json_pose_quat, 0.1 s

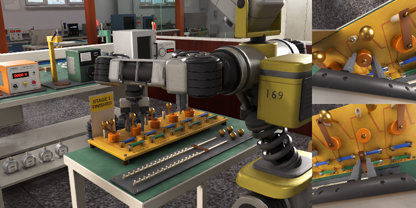R 451 -117 104, -1 0 -100, 1 -100 0, 15. L 515 79 50, 0 0 -100, -60 -80 0, 42. Base. Camera -460 820 483, 73 -63 -27, -66 -75 -3
{"right": {"position": [0.451, -0.117, 0.104], "rotation": [0.001, 1.000, 0.004, -0.006], "gripper": 0.015}, "left": {"position": [0.515, 0.079, 0.050], "rotation": [0.000, 0.949, -0.316, 0.000], "gripper": 0.042}, "base": [0.000, 0.000, 0.000]}

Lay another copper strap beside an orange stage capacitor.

{"right": {"position": [0.505, -0.124, 0.103], "rotation": [0.001, 1.000, 0.004, 0.000], "gripper": 0.000}, "left": {"position": [0.514, 0.079, 0.050], "rotation": [0.001, 0.945, -0.326, 0.000], "gripper": 0.034}}
